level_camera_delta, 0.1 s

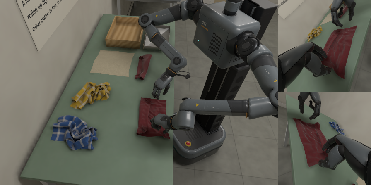R 133 896 813, -7 100 -2, -80 -7 -59, 36, tips 17 21 123, 26 73 125, 6 73 124, -13 40 67. L 115 893 582, -7 100 2, 75 7 -66, 36, tips 17 -21 124, 26 -73 125, 6 -73 125, -13 -40 67. Base. Camera 963, 1 73 68, 100 -1 0

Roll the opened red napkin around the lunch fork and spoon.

R505500497501483498499t500500500i500500500m500500500r500501500 L507501502498518498500t500500500i500500500m500501500r500500500 B500500500
